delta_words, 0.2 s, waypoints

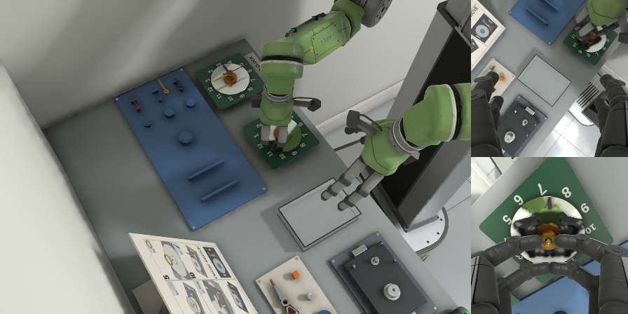R 95 1018 634, 0 100 0, -8 0 -100, 14, tips 18 -16 130, 18 14 131, -18 6 127, -18 -7 127. L 212 841 453, -39 91 14, 38 2 93, 126, tips 18 74 147, 18 -74 147, -18 -74 147, -18 74 147. Base. Camera 1054, 1 87 49, 100 -1 0

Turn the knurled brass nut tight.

R right 2 away 8 cw 28 close 14t500506497i500489494m500498498r500503499 L right 0 B500500500
